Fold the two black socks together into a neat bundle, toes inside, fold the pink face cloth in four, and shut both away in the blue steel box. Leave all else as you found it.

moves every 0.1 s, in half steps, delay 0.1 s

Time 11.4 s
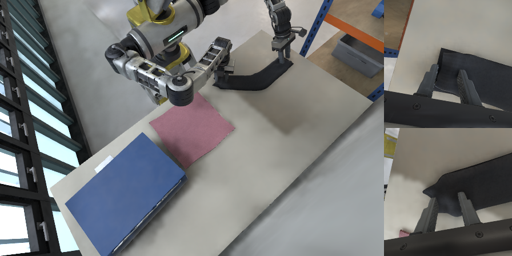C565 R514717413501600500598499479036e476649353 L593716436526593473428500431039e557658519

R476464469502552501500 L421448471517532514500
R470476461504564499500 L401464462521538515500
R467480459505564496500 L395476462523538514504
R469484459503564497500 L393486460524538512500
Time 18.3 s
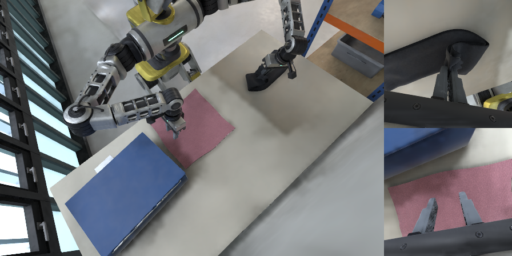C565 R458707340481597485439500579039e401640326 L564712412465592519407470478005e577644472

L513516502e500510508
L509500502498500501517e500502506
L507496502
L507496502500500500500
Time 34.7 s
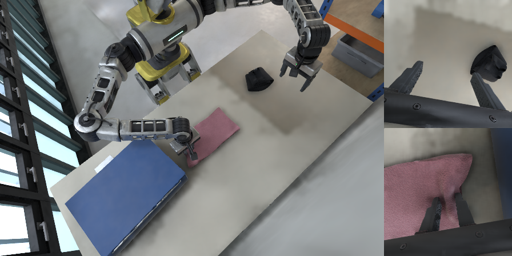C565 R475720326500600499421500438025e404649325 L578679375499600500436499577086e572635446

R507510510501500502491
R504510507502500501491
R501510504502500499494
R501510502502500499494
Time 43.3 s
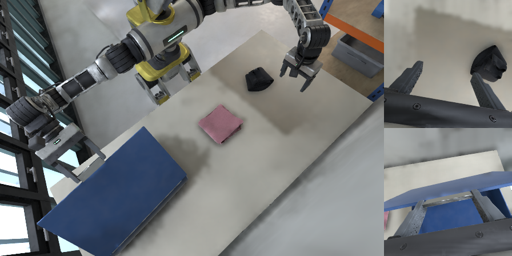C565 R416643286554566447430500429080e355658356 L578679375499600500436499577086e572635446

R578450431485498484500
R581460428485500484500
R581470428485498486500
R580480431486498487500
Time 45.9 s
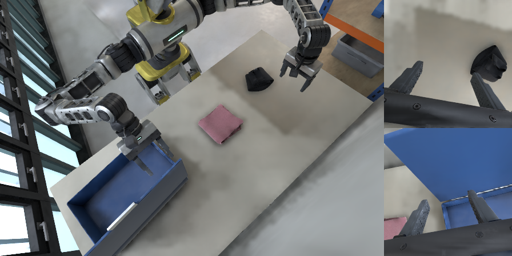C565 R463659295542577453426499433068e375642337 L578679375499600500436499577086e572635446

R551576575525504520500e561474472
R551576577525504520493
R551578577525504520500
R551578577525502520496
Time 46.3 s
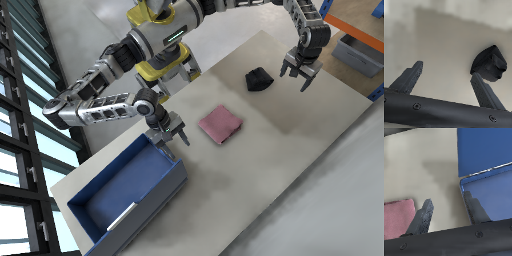C565 R474676312528590467424500435054e387637331 L578680375499600500436499577086e572635446

R551576577525502520500
R551576577525504520500
R551576577525504520500
R550574573524502518500e598516492
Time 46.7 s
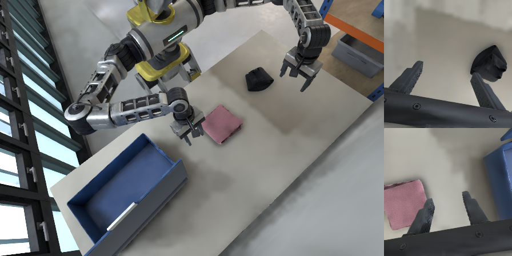C565 R486693329513598484423500437050e407637326 L578679375499600500436499577086e572635446

R541562561519502515500e579514498
R530546545514502511500
R516524525507502504500
hold
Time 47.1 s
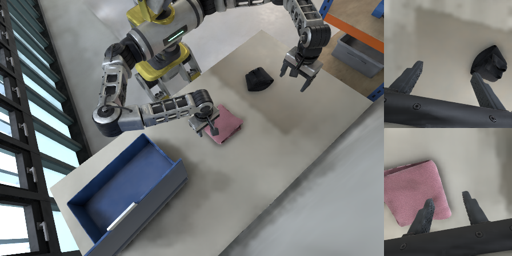C565 R495706342500600499421499438050e425641325 L578679375499600500436499577086e572635446

R500500500
hold
R502504501
R513528509500496500500
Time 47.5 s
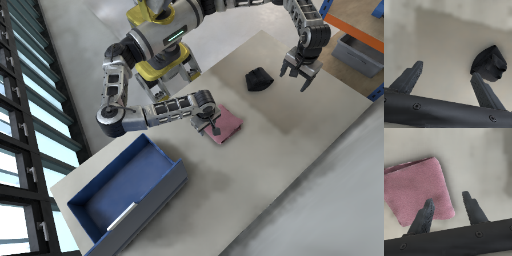C565 R495707343500600500421500439050e426642325 L578679375499600500436499577086e572635446

R522554517
R518558513500496500500
R507546504
R501528502
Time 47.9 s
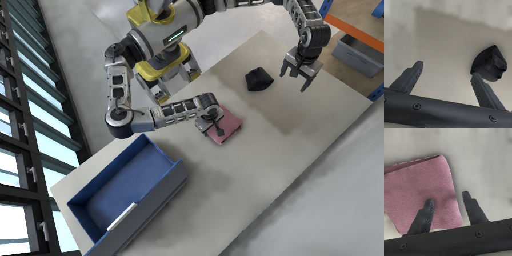C565 R499717346500600500423500437050e431646325 L578680375499600500436499577086e572635446

R501514502500500500483
R503510503
R506510507501500502474
R506510507
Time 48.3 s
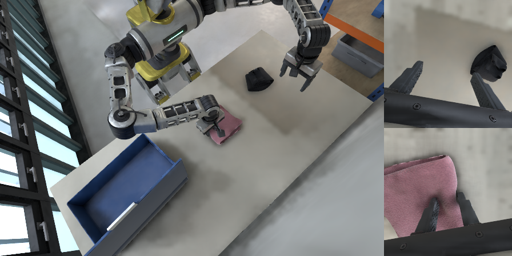C565 R499719346501600500423501436033e432648325 L578679375499600500436499577086e572635446

R506510507501500502491
R509510510501500502491
R509510510501500502492
R506510507501500502492
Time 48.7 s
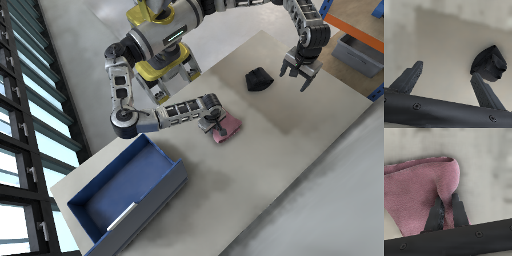C565 R501719347501600500423500437015e434648326 L578679375499600500436499577086e572635446

R502510506500500500493
hold
R499510502501500502500
hold
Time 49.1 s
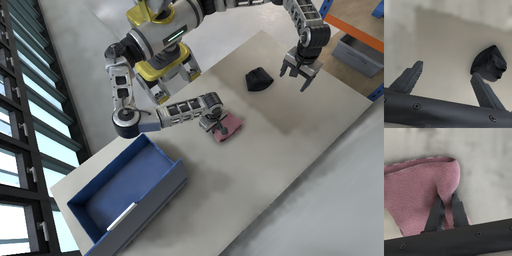C565 R502719348501600499423501437014e435648326 L578679375499600500436499577086e572635446

hold
R486486496
R472464491501498502500
R462450484500496500500
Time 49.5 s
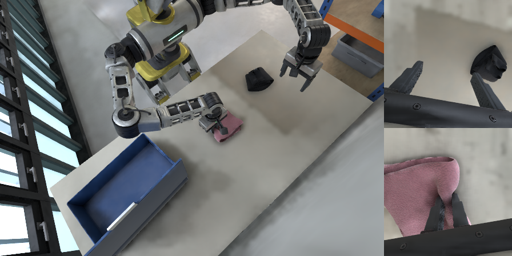C565 R501718348500600500423500437014e434647326 L578680375499600500436499577086e572635446

R456440479500496500500
R445438474501496502500
R435438471501494502500e427470500
R431444470500492500500e420474505
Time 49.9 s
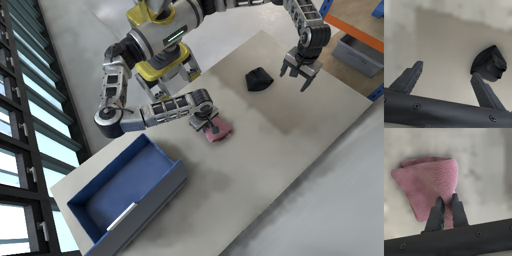C565 R491706344500600500425500434014e422642324 L578679375499600500436499577086e572635446

R428450469500494500500
R430458468501494502500
R433462470501494502500
R433470470501496502500
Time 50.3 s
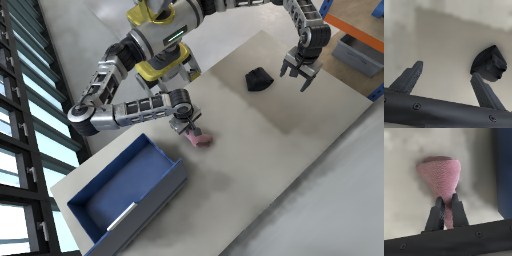C565 R476695337501600500428500431014e404638326 L578679375499600500436499577086e572635446

R435476471500496500500
R460486483
hold
hold
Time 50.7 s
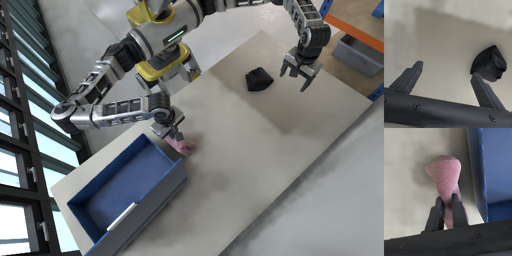C565 R463689331501600500430501428014e391640329 L578679375499600500436499577086e572635446

hold
hold
hold
R479494477
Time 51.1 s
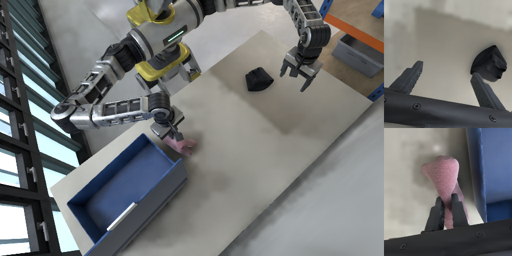C565 R463689331500600500430500428014e391640329 L578679375499600500436499577086e572635446

R456488455
R445492445
R444504443502500499500
R446518445503500497500
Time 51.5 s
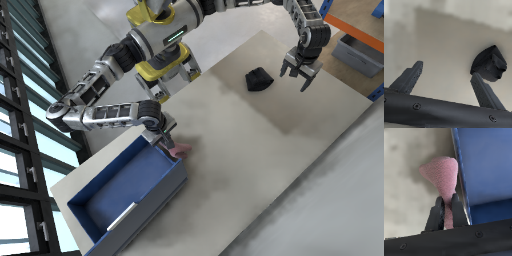C565 R456688323501600500430501429014e384642332 L578679375499600500436499577086e572635446

R449532448505500494500
R456554457507500494500
R464572461507500494500
R467578464506500492500
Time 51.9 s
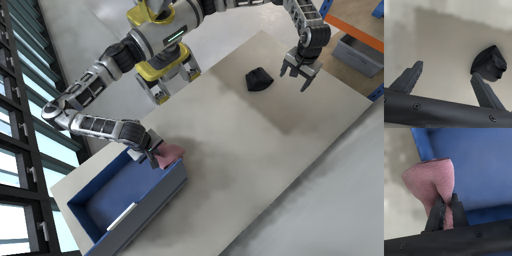C565 R445695312504600505430506429013e376647336 L578679375499600500436499577086e572635446

R465572464508500491500e483512513
R459562460510500491500
R457548454509500489500
R453534453509500489500
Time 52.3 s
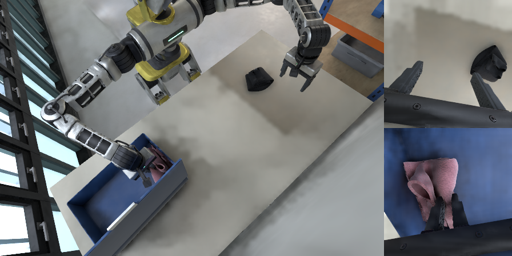C565 R437711304511599511431516429013e372651338 L578679375499600500436499577086e572635446

R451522452508500491500
R456514455508500491500
R464508461507500494510
R473502472503500497507
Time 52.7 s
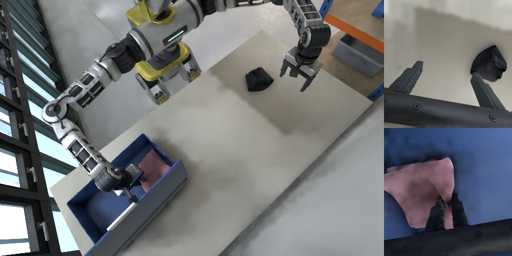C565 R427716293518597518433526431013e372652338 L578679375499600500436499577086e572635446

R485500486500500500521
R491498490
R493498492
R496498495
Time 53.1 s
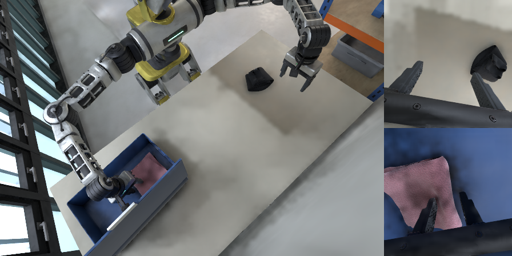C565 R423717289519596520433528431040e373652338 L578679375499600500436499577086e572635446

hold
hold
R494470493493500506500
R491438490487500512500
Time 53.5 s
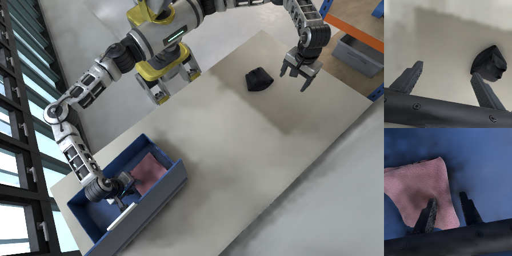C565 R422716288519596520433527431040e373652338 L578679375499600500436499577086e572635446

R494418493486500515500
R498412499487500514500
R504406507487500514500
R515406516487500512500
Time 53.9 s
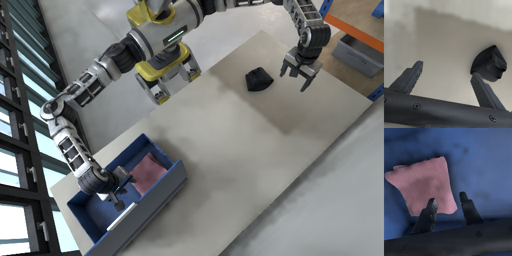C565 R421700287510599510431514429040e372650339 L578679375499600500436499577086e572635446

R545442541489492505500e504484499
R576488567494482500503e502490499
R587510579497478497500e505494496
R588512581496478495500
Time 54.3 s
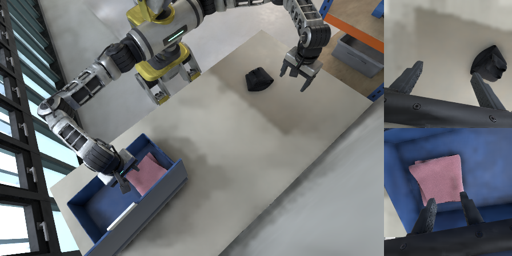C565 R430687296505600501435504424043e372647339 L578679375499600500436499577086e572635446

R589510583496480493500
R589510583496480493503
R591510582498478492500
R591510582498478492500e549478475
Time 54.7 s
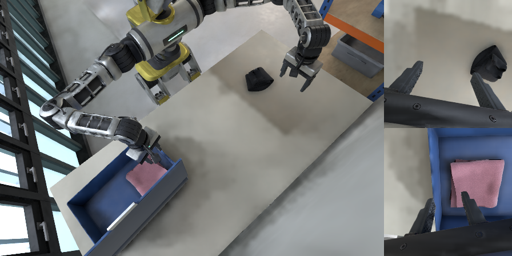C565 R449689313509600498448503415046e376645336 L578679375499600500436499577086e572635446

R591510582498478492500e559478473
R588510581498480492503e567482472
R588512581498480492500e578480473
R588510581498478492500
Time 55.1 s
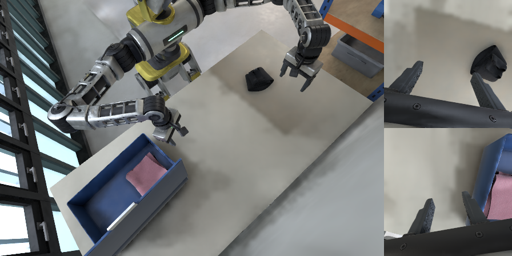C565 R468691331514599497463503407049e389641330 L578679375499600500436499577086e572635446

R591510582498478492500
R590510580498478492503
R588510581500480492500
R588508581500480492500e604490501
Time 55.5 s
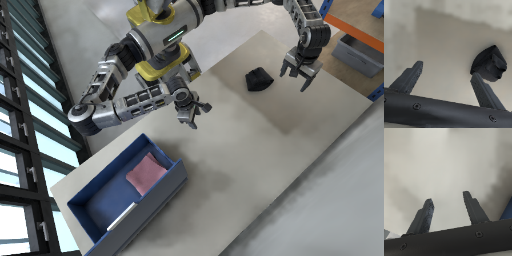C565 R488694349519598498478502402052e410638325 L578679375499600500436499577086e572635446

R588508581498478492500e609492510
R588510581498478492503e605494517
R588510581500480492500e601496525
R589508578500480492500
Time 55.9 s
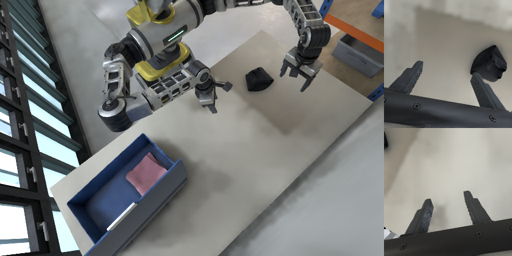C565 R507696367524597500494501400055e434636327 L578680375499600500436499577086e572635446

R589508578499478490500
R588510581501478489500
R589508578502480491500
R589508578500480492500
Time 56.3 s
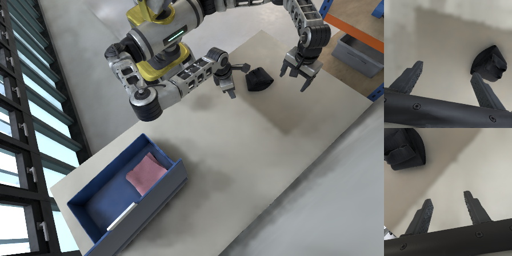C565 R526698385530595504510501401055e455637336 L578679375499600500436499577086e572635446

R589508578500478492500
R587508577502480491500
R572508562502484491500
R553506547500488494500
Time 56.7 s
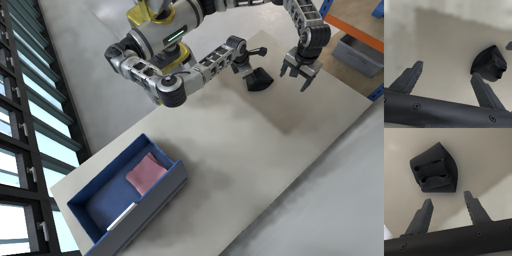C565 R545700402533594509526501403055e473642350 L578679375499600500436499577086e572635446

R530502523
R510500505499498498500
hold
hold
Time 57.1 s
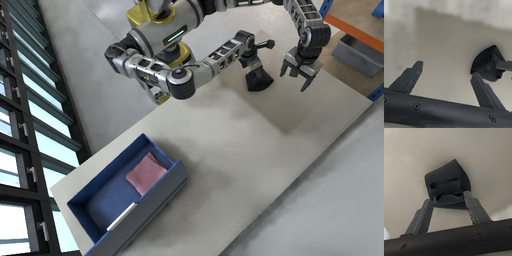C565 R552700409535593511531500405055e478644356 L578679375499600500436499577086e572635446

R515528514
R526556526500498500500
R521564521
R509556508
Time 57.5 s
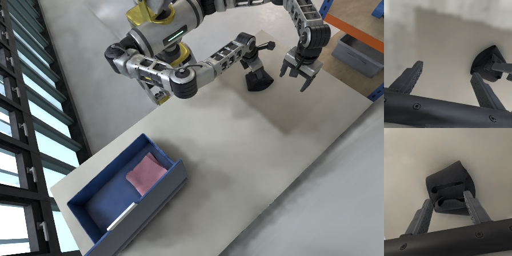C565 R555707411535593511532500405055e480647360 L578679375499600500436499577086e572635446

R502548501
R502538499
R502524499
R499514498500500500490
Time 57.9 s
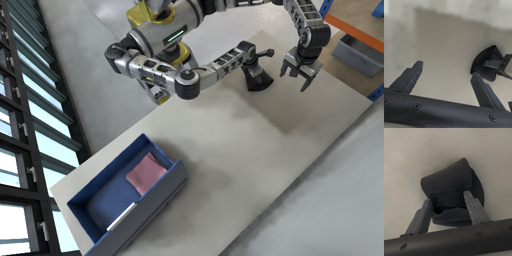C565 R556717413535593512532500405055e482653362 L578679375499600500436499577086e572635446

R499510498500500500490
R501510498501500502490
R501510496501500502490
R499508496501500502490
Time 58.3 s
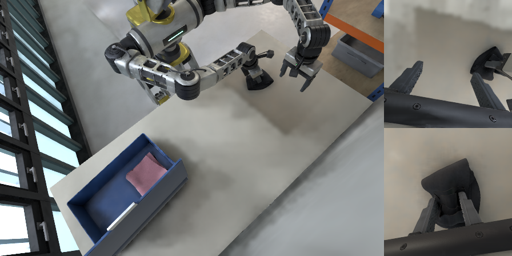C565 R557718412536593511532499405038e482653362 L578679375499600500436499577086e572635446

R499508496501500502490
R499510496501500502490
R499510496501500502490
R499510498501500502490
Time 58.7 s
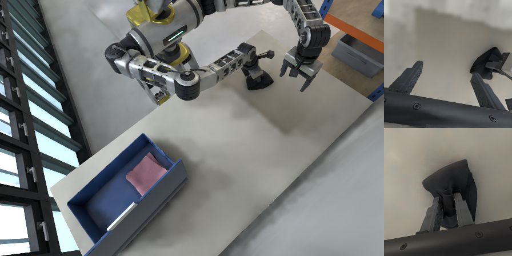C565 R557718411536593512532499405024e482653361 L578679375499600500436499577086e572635446

R499510498501500502490
R499510498501500502490
R499510498501500502490
R499512498499502502492
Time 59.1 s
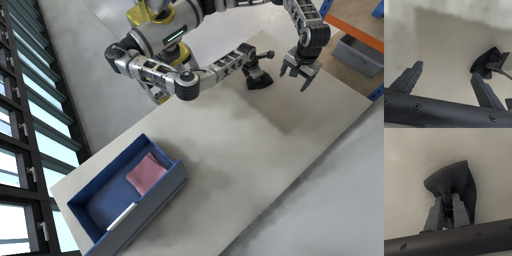C565 R557717411536592512532500405016e481654361 L578679375499600500436499577086e572635446

R499512498499502502492
R499510498501500502492
R499506498
R499488498
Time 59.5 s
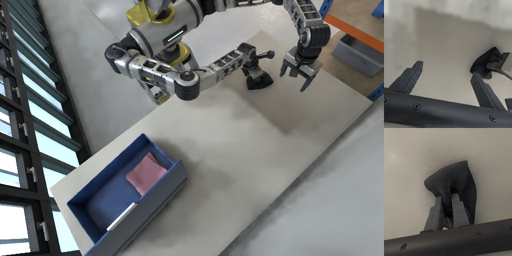C565 R557717411536592512532500405015e482654361 L578679375500600500436499577086e572635446

R499464498498500501500
R499442498
R500426500
R500416500
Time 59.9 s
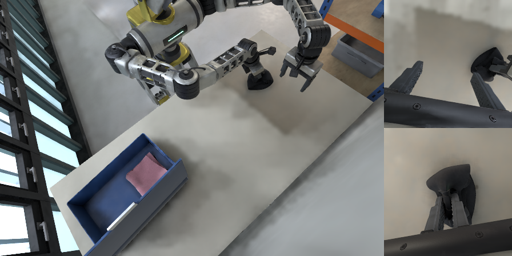C565 R557710411536593512532500405014e481650360 L578679375499600500436499577086e572635446

R496410495501502502500
R481410464501508502500
R463416430499514502500
R449424411499518502500
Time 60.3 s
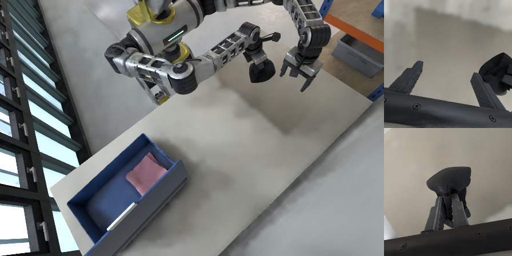C565 R555691408535593511529500404014e478640358 L578679375499600500436499577086e572635446

R440432409501520502500
R433442407501518502500e424462439
R429450406499518504500
R423458406499520504500
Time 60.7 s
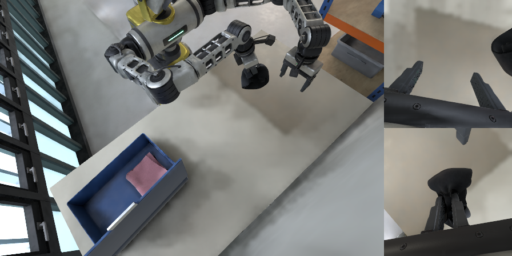C565 R543676388536593506516500401014e464631344 L578679375499600500436499577086e572635446

R418464405501520504500
R416470406501518504500
R414474406499518504500
R412480407499520504500
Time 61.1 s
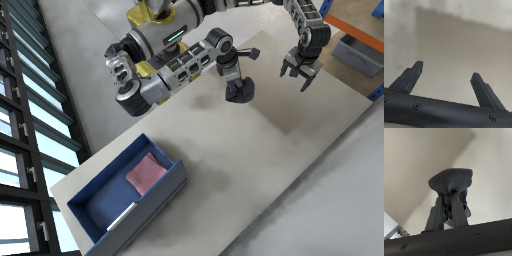C565 R525667368535594501502500400013e444628333 L578679375499600500436499577086e572635446

R409484408501520504500
R407488408501520504500
R407492410499518504500
R405496411499518504500e401514497
